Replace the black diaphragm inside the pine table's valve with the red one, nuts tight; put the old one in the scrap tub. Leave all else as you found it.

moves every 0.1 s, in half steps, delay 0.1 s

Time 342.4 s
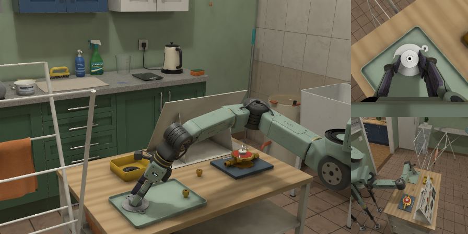C519 R474664526449586505509500600043e575609581

R500492500
R502478501
R511460510499504497500
R530450524499510497500
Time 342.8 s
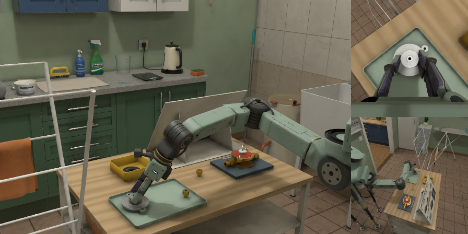C519 R475661526449586505509500600042e575609581

R555446543499518497500
R579452561499520496500
R593458575499522496500
R597468578497524495500
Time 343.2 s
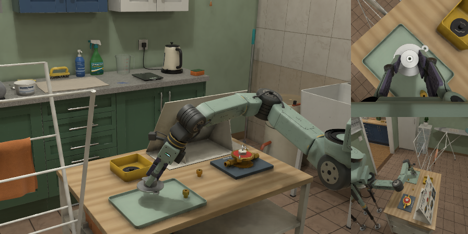C519 R488650537452587510522501598042e585602586

R599476578497528495500
R600476579499528496500e598488528
R600476579501528496500
R600478579501530496500e596506523
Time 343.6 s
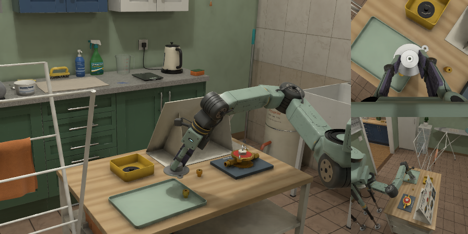C519 R509644553456588518540501592042e607598594

R600478581501530496500e591526523
R598478580501530498500e594522514
R600478581501530498500
R600476579503530499500
